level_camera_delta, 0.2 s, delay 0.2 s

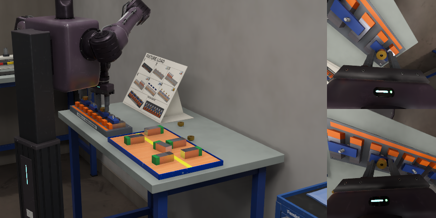R -284 678 2338, 0 100 0, -79 0 62, 39. L -397 678 2541, 0 100 0, -95 0 31, 39. Base. Camera 744, 0 28 96, 100 0 0

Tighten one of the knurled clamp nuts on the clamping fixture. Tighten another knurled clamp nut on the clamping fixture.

R500500500500500500475 L500500501500500500480 B500500500
